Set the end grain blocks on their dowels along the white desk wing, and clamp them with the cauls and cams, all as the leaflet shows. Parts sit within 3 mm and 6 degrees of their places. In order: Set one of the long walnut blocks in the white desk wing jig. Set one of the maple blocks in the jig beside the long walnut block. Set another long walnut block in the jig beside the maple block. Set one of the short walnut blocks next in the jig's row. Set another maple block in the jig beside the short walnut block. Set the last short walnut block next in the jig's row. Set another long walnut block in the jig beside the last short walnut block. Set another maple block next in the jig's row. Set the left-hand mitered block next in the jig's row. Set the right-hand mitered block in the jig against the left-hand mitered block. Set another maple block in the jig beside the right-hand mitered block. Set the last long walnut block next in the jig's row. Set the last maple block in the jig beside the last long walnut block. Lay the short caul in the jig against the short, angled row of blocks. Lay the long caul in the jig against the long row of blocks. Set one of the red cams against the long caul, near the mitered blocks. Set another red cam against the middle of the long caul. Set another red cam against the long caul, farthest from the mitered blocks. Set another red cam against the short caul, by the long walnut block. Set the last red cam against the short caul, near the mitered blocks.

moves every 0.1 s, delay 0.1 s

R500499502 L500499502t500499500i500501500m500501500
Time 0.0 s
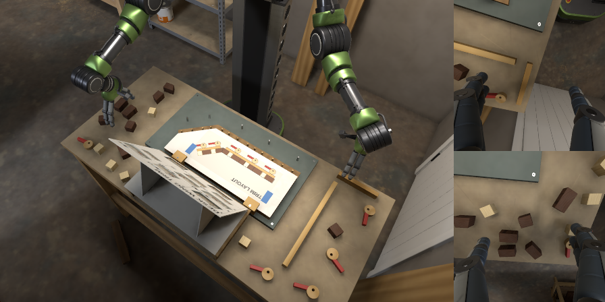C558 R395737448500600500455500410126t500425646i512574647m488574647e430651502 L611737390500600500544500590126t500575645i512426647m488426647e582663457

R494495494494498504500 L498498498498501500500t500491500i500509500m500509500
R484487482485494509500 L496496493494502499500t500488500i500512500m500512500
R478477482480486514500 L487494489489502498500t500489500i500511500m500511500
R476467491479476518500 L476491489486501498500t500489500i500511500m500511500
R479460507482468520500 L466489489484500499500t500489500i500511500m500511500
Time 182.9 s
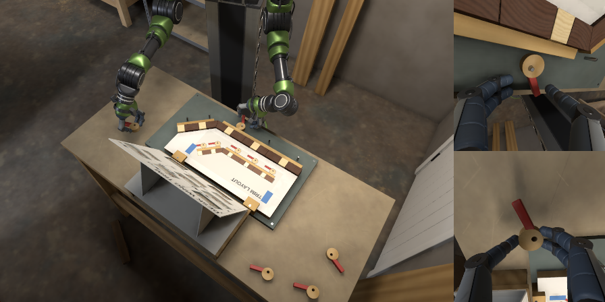C558 R406752439499600500557501582030t500477644i512524646m488525646e441686536 L520761454467593518419463546051t500534645i512466646m488466646e548686517

L482500529
L474500522
L468500515
L466500506
L467499500
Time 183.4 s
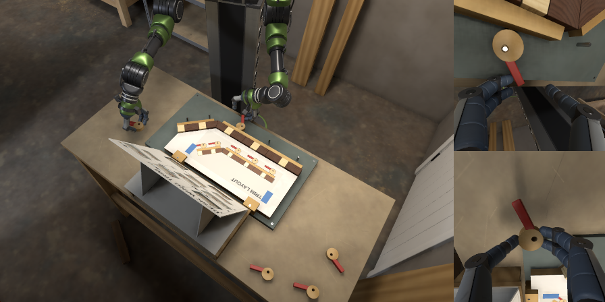C558 R408752440500600500555500584030t500477644i512524646m488525646e442686537 L514761464468593518419463546051t500534645i512466647m488466646e549685526

L473499496
L480499495
hold
L495499498
L498495499
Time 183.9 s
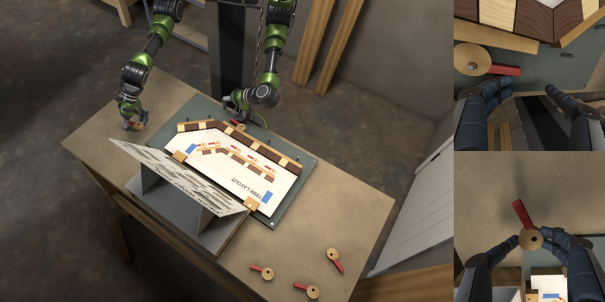C558 R408752440500600500555500584030t500477644i512524646m488525646e442686537 L504761463468593518419463546051t500534645i512466647m488466646e551685524

Rt500524491i500477491m500477491 L500488500
L500477500
L502469500500499500500
L509471494501496498500
L520479486503490496500
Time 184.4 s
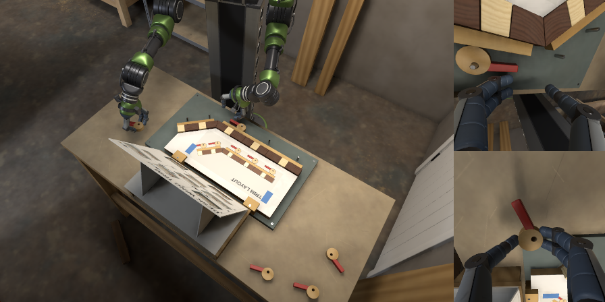C558 R408752440500600500555500584030t500476644i512524646m488524646e442686538 L503756463467593518419463546051t500534645i512466647m488466646e551685526

L537488471505481493500
L553494458506473491500
L565497448507466489500
L572499444507463487500
L575500442507460487500
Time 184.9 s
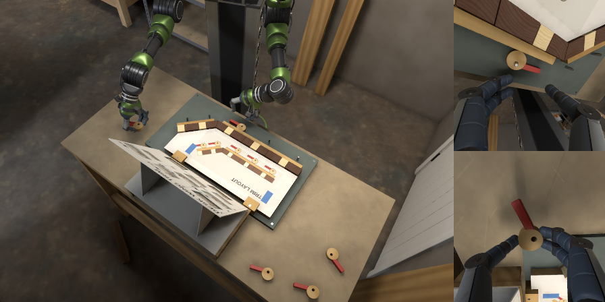C558 R408752440500600500555500584030t500476644i512523646m488524646e442686537 L517750451471594516408467522051t500534645i512466647m488466646e548685523

L577499441507459487500
L577499440506459487500
L578499440505459487500
L577499440504459487500
L577499439503458488500
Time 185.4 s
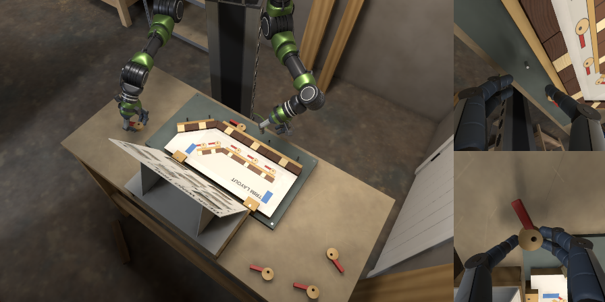C558 R408752440500600500555500584030t500476644i512523646m488524646e442686538 L546750428479597512406483470051t500534645i512466647m488466646e548686509

L577500439503458488500
L577501439502458489500
L577502440501458489500
L576502440500457490500
L573503442499457490500
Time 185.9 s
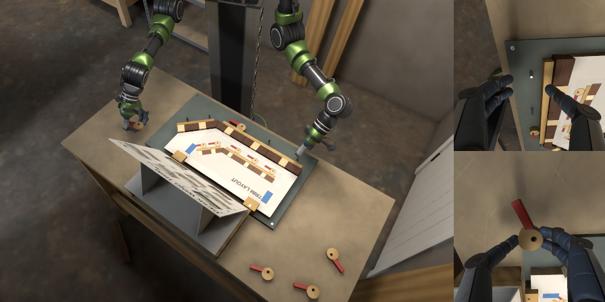C558 R409752440500600500555500584030t500476644i512523646m488524646e442686538 L575751405487599507435497424051t500534645i512466647m488466646e557684492

L568503445498457490500
L558503453498459491500
L547502462497462491500
L532501474497469493500
L520500484497478494500
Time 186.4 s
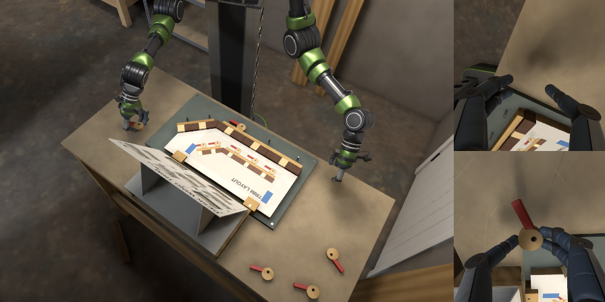C558 R409752440500600500555500584030t500476644i512523646m488524646e442686538 L600753385496600503485502401051t500534645i512466647m488466646e566679476

L509500492498487496500
hold
hold
L500499500
hold
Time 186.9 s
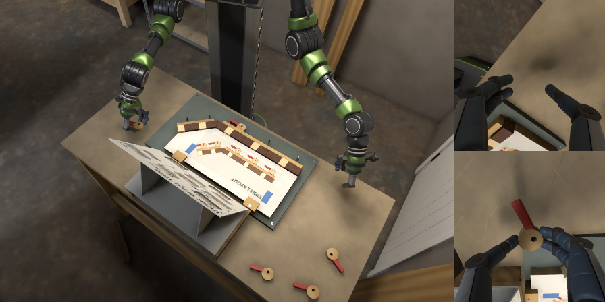C558 R409752440500600500555500584030t500476644i512523646m488524646e442686538 L605753380500600500504500400051t500534645i512466647m488466646e566677473

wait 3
R498500502
hold
hold
R499500501
hold
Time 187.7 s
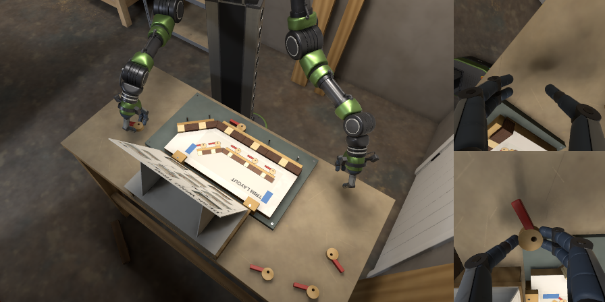C558 R408752440500600500555500584030t500476644i512523646m488524646e442686538 L605753380501600500504500400051t500534645i512466647m488466646e566677473

hold
B500502499
B500507494
B500514488
B500522481
B501530475
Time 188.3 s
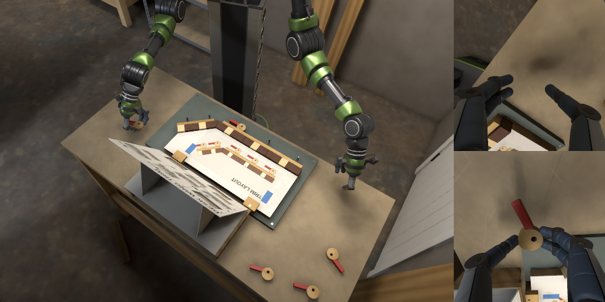C558 R409753441500600500557500582030t500476644i512523646m488524646e444686538 L604752377501600500502500400051t500534645i512466647m488466646e568677471

B501537468
B502543463
B502549458
B502554453
B502558449
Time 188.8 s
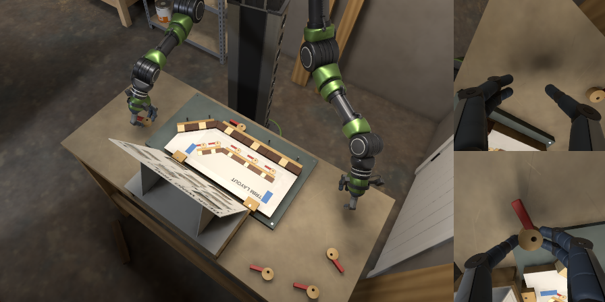C558 R417752446500600500567500574030t500476644i512523646m488524646e462686538 L603753358501600500489500401051t500534645i512466647m488466646e577677457

B503561447
B504564445
Rt500524491i500477491m500476491 B504566443
B503567442
B503566443
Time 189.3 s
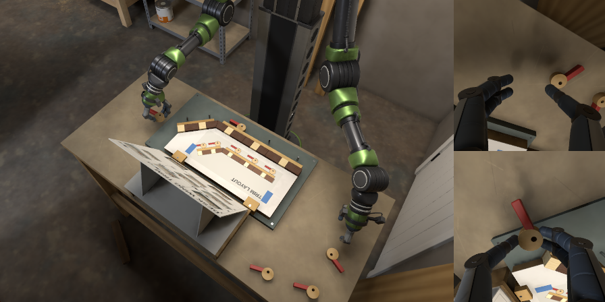C558 R430752453500600500580500560030t500476644i512523646m488524646e491686533 L595753329501600500470500405051t500534645i512466647m488466646e589677432

B503565444
B503563446
B503560448
B503555452
B502551456
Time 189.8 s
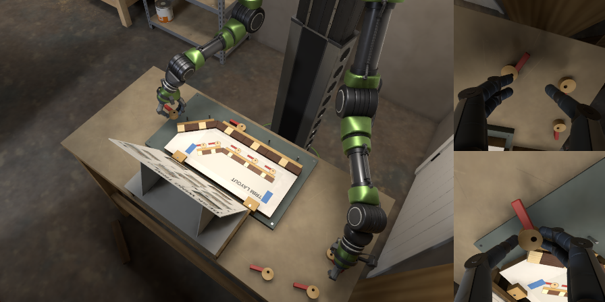C558 R444752456499600500590500543030t500476644i512523646m488524646e520686523 L581753302501600500452500412051t500534645i512466647m488466646e596677405

B502545461
B501539466
B501532471
B500526477
B500518484
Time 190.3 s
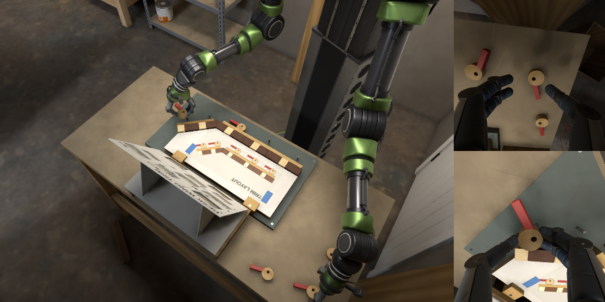C558 R453752457500600500595500531030t500476644i512523646m488524646e539686513 L570753287501600500441500419051t500534645i512466647m488466646e597678386

B500510492
hold
hold
hold
hold
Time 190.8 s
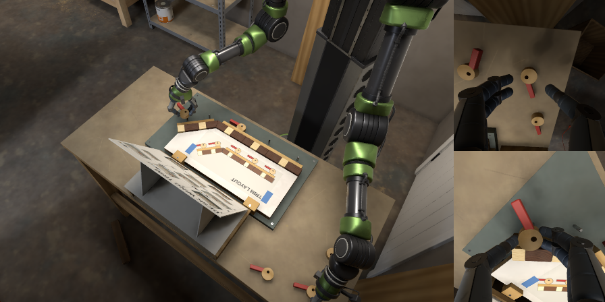C558 R454752457500600500596500529030t500476644i512523646m488524646e542686510 L567753285501600500440500420051t500534645i512466647m488466646e597678381

hold
hold
hold
hold
hold
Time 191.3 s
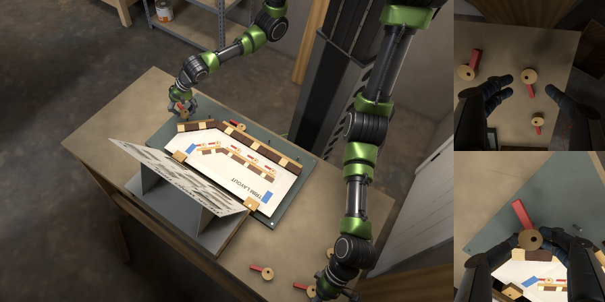C558 R454752457500600500596500529030t500476644i512523646m488524646e542686510 L568753285500600500440500420051t500534645i512466647m488466646e597677381

hold
hold
R500499503 L499502502
R500499504 L499506502500501500500
R499500505 L498517503
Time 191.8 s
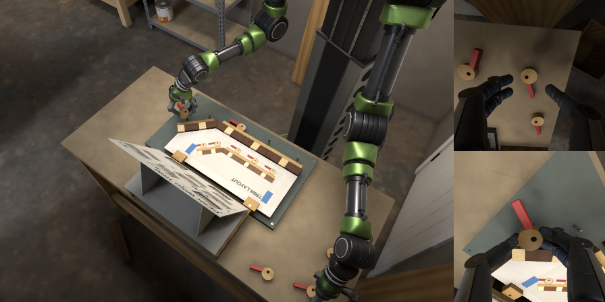C558 R454752457500600500596500529030t500476644i512523646m488524646e542686510 L567753285501600500440500420051t500534645i512466647m488466646e597677381

L498527503
R500500503500501500500 L498535503500501501500
L499537502
L500530501
L501521502t500497501i500504500m500504501
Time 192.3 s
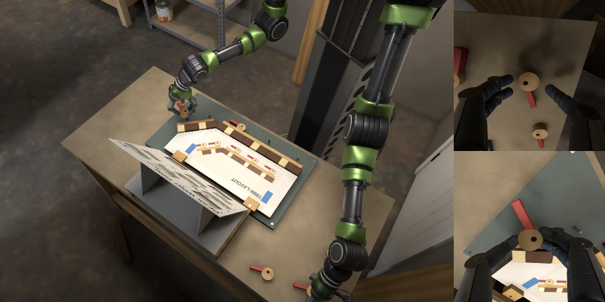C558 R454753458500600500596500528030t500476644i512523646m488524646e543686511 L566764285500600500438500421051t500534645i512466647m488466646e596676378

L501511501t500489501i500512500m500511501
R500499501 Lt500489500i500512500m500512500
Lt500496499i500504499m500503499
Lt500487496i500511497m500510497
Rt500524492 Lt500479492i500516495m500516495
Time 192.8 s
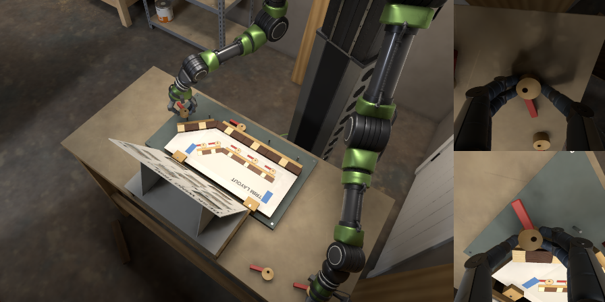C558 R454752458500600500596500528030t500476644i512523646m488524646e543686511 L567769285500600500438500421035t500527645i512474647m488474646e596674375

L500499501t500472488i500522493m500521493
Lt500473488i500522492m500522493
Lt500474489i500523492
Rt500524491i500480492m500479491 L500495502
Rt500523492i500481493m500480492 L500488502
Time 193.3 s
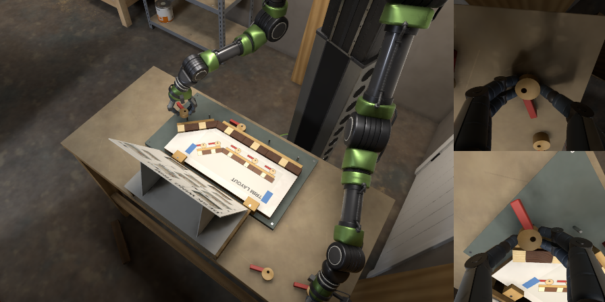C558 R454752458500600500596500528031t500475645i512522645m488523645e542686511 L567769285500600500438500421031t500523644i512475646m488476646e595674375

L500474502
L500462505500501500500
L498456516500504500500
L495459531500507500500t500476490i500522492
L491470553500513500500
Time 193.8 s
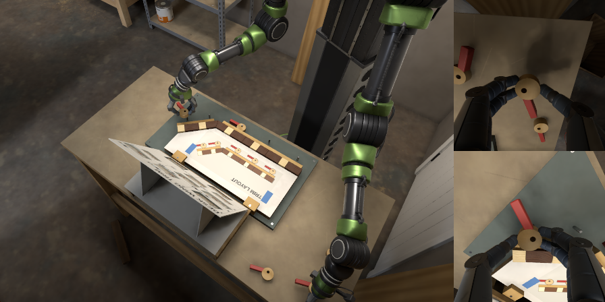C558 R454752458500600500596500528031t500475645i512522645m488523645e543686511 L566758287500600500437499422031t500523644i512476646m488476646e597677380

L487482572500518500500
L484492587501522500500
L482497594501524500500
L482499597501525500500
L482499598501526500500
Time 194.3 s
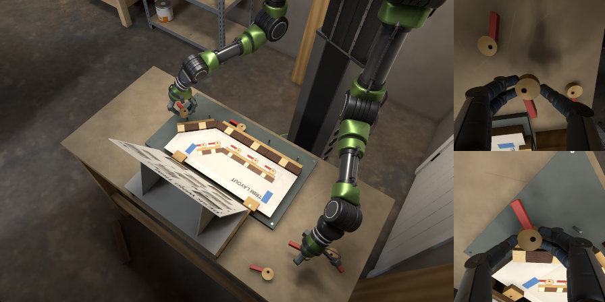C558 R454752458500600500596500528031t500475645i512522645m488523645e542686511 L561752315500600499420500440031t500523644i512476646m488476646e601685405

L483500598501526500500
L482500599501526500500
L483500598501526501500
L482500599501526501500
L483500598501526501500
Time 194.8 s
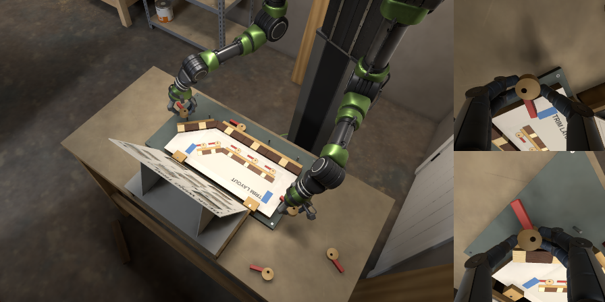C558 R454752458500600500596500528031t500475645i512522645m488523645e542686510 L554752352500600499405500470031t500523644i512476646m488476646e611686430

L483500598501526501500
L483500598501526501500
L483500598501526501500
L483501597501526500500
L484501596501526501500
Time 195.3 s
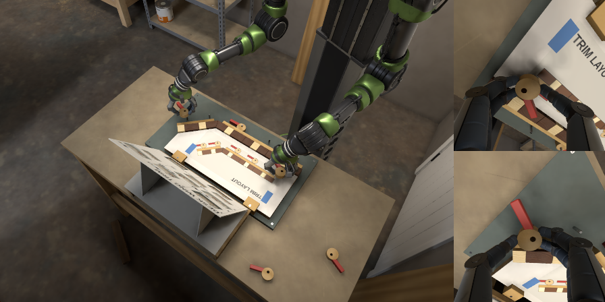C558 R454752458500600500596500528031t500475645i512522645m488523645e542686510 L547752389500600499400500503031t500523644i512476646m488476646e630681440

L485501591501526501500
L487501585501525501500
L489500571501524501500
L491500557501522500500
L494500538502517500500
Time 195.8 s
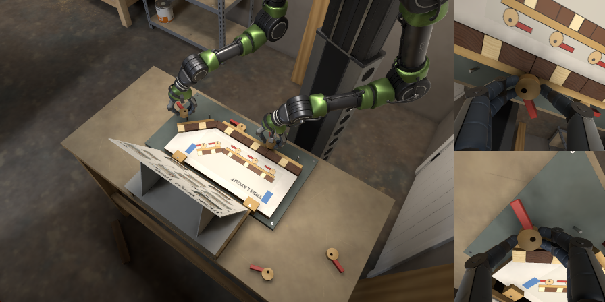C558 R454752458500600500596500528031t500475645i512522645m488523645e542686510 L541752420500600499407500536031t500523644i512476646m488476646e642679426

L496501523502512500500
L498501512
hold
hold
hold
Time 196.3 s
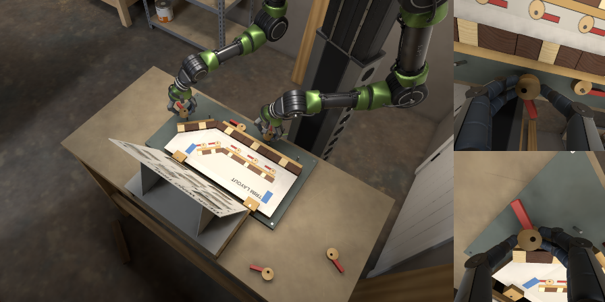C558 R454752458500600500596500528031t500475645i512522645m488523645e542686510 L540752428500600500412500548031t500523644i512476646m488476646e640680421

hold
L501499501
hold
L502501500499501500500t500477491i500523492m500522492
L503505499498502498500
L503509499
L502511499499502498500
L501511500
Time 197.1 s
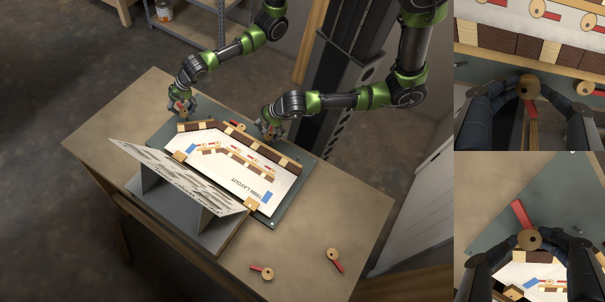C558 R454752458500600500596500528031t500475645i512522645m488523645e542686510 L540753428501600499413502549031t500523644i512476646m488476646e640680421

L501510500
L501507501
L501506501
L501505501
L501505500
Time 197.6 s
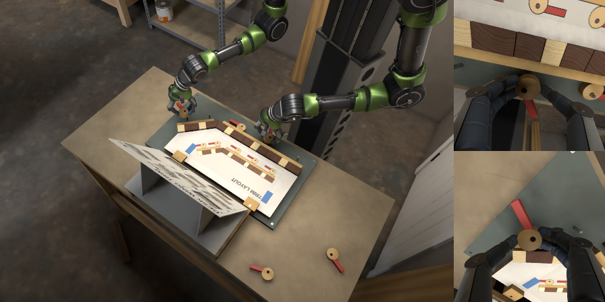C558 R454752458500600500596500528031t500475645i512522645m488523645e542686510 L540757428502600499413503550031t500523644i512476646m488476646e638681421

L501506500
L501506500
L501505500
hold
L501502501
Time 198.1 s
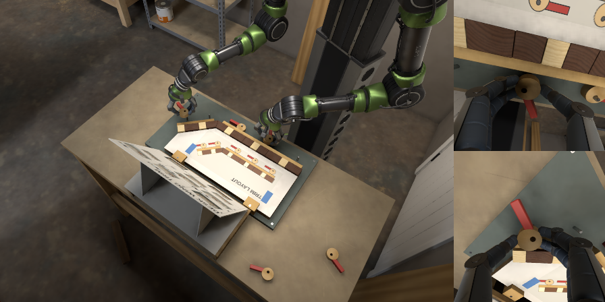C558 R454752458500600500596500528031t500475645i512522645m488523645e542686510 L540759428502600499413503550031t500523644i512476646m488476646e638681421

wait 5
Ri500482494m500481493
L501500500
hold
hold
hold
R502499499 L501502501
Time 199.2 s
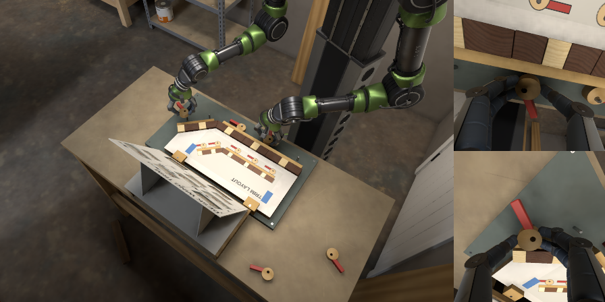C558 R454752458500600500596500528031t500475645i512522645m488523645e542686510 L540760428502600499413502550031t500523644i512476646m488476646e638681421

R503499498 L501505501
R503499497 L501510501
L501513500t500483494i500518494m500517494
L501512501t500494499i500506499m500506499
L502507501500500501500t500501500i500499500m500499500
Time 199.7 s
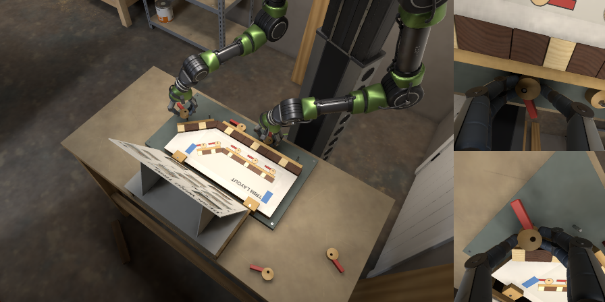C558 R454752457500600500596500528031t500475645i512522645m488523645e542686510 L541763428502600499413503550031t500524644i512476646m488476646e637681421

L502502501502500505500t500502500i500498500m500498500
L504497500505500510500t500503500i500497500m500497500
L508494501510500518500t500503500i500496500m500496500
L512491502514500525500t500508500i500492500m500493500
L516491505514499526500t500508501i500494500
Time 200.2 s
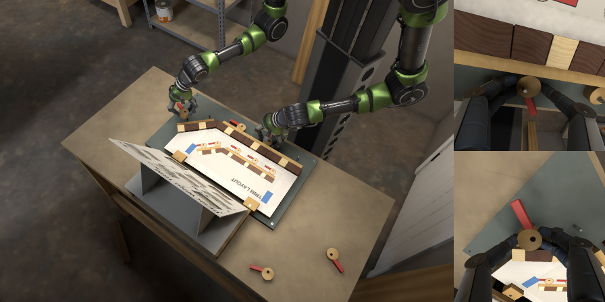C558 R454752457500600500596500528031t500475645i512522645m488523645e542686510 L541764428491599505414490550039t500528645i512471646m488472646e641680422

L519492509512499523500t500506501
L518494515508499517500
L515496521
L509498527
L503499531m500499500
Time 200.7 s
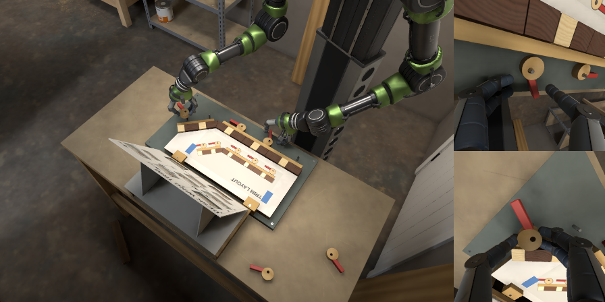C558 R455752457500600500596500528031t500475645i512522645m488523645e542686510 L547761433468593518420463546051t500535646i512467646m488467646e652674431

R501500500 L493500531
L484500528
L475499523
L469499517
L466499509
